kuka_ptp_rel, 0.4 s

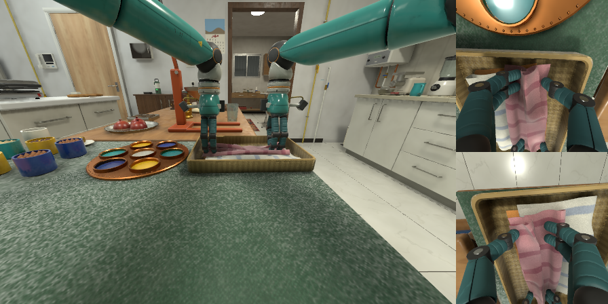R joints 104 39 -75 54 90 -87 -142, 638 -140 25, -5 0 -100, -100 0 5, 39, tips 0 -29 146, 12 27 147, -12 27 147. L joints 116 26 -100 44 -66 78 39, 629 51 23, -7 0 -100, 100 -1 -7, 31, tips 0 23 144, 12 -24 146, -12 -26 146. Torso joints 397. Base. Head 0 22. Camera 190 0 181, 93 0 -37, 0 -100 0

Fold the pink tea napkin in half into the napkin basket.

R: PTP_REL {A1 -0.01, A2 0.06, A3 0.00, A4 0.12, A5 0.00, A6 0.01, A7 0.06}
R: GRIP(40.4)
L: PTP_REL {A1 1.15, A2 2.40, A3 -0.09, A4 4.77, A5 -0.67, A6 -1.79, A7 2.36}
L: GRIP(0.0)
L: SET_thumb({thumb_x 0.0, thumb_y -33.0, thumb_z -15.6})
L: SET_index({index_x 0.0, index_y 27.6, index_z -10.2})
L: SET_middle({middle_x 0.0, middle_y 27.3, middle_z -9.6})
